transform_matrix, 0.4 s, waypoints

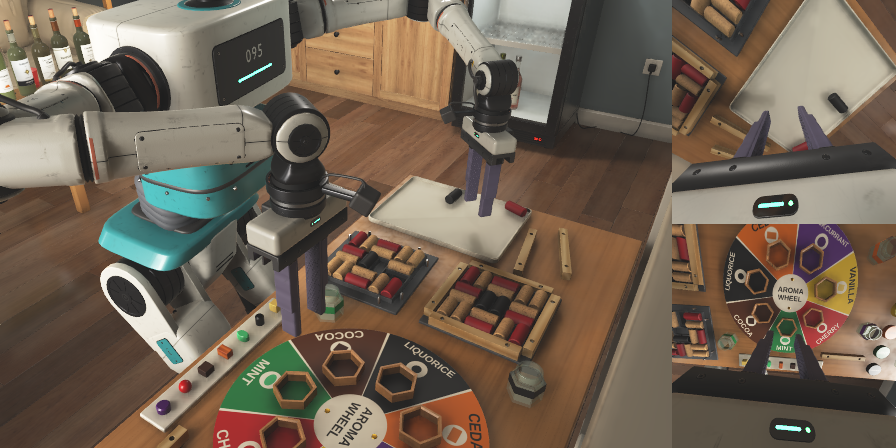R 400 -300 167, 0 0 -100, -17 -99 0, 40. L 497 242 66, 0 -1 -100, -67 75 -1, 52. Base. Camera 688 -773 668, -38 75 -55, 89 45 -1
right matrix: 0.986 -0.169 0.000 0.400 -0.169 -0.986 -0.003 -0.300 0.000 0.003 -1.000 0.167; gripper: 0.040
left matrix: -0.746 -0.666 -0.002 0.497 -0.666 0.746 -0.009 0.242 0.008 -0.006 -1.000 0.066; gripper: 0.052
base: 0.000 0.000 0.000

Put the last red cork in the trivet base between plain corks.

right matrix: 0.986 -0.169 -0.001 0.400 -0.169 -0.986 -0.004 -0.300 0.000 0.004 -1.000 0.167
left matrix: -0.465 -0.885 0.003 0.562 -0.885 0.465 -0.003 0.337 0.001 -0.004 -1.000 0.054
